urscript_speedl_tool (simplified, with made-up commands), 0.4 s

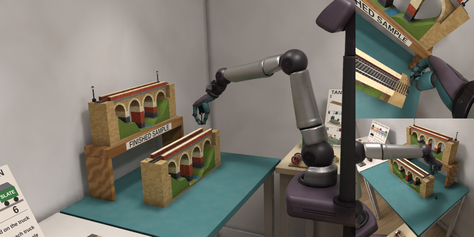R 84 438 1789, 0 100 0, -86 0 51, 6, tips 15 37 124, 24 56 125, 7 59 125, -10 43 56, -22 42 51. Camera 643, -1 23 97, 100 6 0

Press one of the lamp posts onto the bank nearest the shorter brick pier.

speedl(in_tool([0.006, -0.002, 0.025, 0.00, 0.00, 0.00]), a=5)
rq_move(255)
set_thumb([0.000, 0.000, 0.000])
set_index([0.000, 0.000, 0.000])
set_middle([0.000, 0.000, 0.000])
set_ring([0.000, 0.000, 0.000])
set_little([0.000, 0.000, 0.000])
